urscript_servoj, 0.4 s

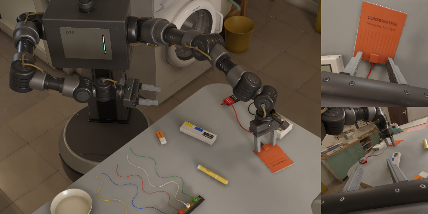R joints 96 -8 -105 92 11 -12 -76, 433 331 118, 4 100 -6, 99 -5 -13, 58. L joints -59 137 -1 38 -35 58 -42, 569 750 18, 18 11 -98, 54 -84 0, 58. Torso joints 498. Camera 1789 487 1402, -71 -7 -70, -8 100 -2
servoj([1.6832, -0.1355, -1.8249, 1.6136, 0.1872, -0.2149, -1.3264]) # right
rq_move(120) # right
servoj([-1.0347, 2.3872, -0.0151, 0.6562, -0.6176, 1.0181, -0.7273]) # left
rq_move(120) # left
set_torso([0.498])

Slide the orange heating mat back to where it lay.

servoj([1.6836, -0.1343, -1.8247, 1.6161, 0.1876, -0.2164, -1.3270]) # right
servoj([-0.8813, 2.4304, -0.0758, 0.7598, -0.6940, 1.0228, -0.7518]) # left
